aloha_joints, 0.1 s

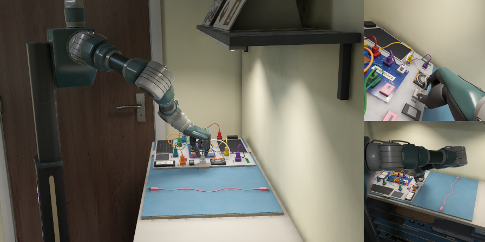R joints 61 62 -105 116 7 -63 110, 475 -232 61, 13 4 -99, 93 -35 11, 4, tips 15 33 125, 16 59 126, 7 45 64, -10 43 57, -22 41 52. Torso joints 855. Camera -222 -1780 593, 36 91 -23, 93 -37 -3
[1.058, 1.084, -1.825, 2.026, 0.123, -1.102, 1.927, 0.05, 0.015, 0.033, 0.125, 0.016, 0.059, 0.126, 0.007, 0.045, 0.064, -0.010, 0.043, 0.057, -0.022, 0.041, 0.052, 0.855]

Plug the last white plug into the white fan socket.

[1.060, 1.085, -1.824, 2.028, 0.123, -1.103, 1.927, 0.00, 0.015, 0.036, 0.124, 0.016, 0.056, 0.126, 0.007, 0.044, 0.065, -0.010, 0.042, 0.058, -0.021, 0.041, 0.053, 0.855]
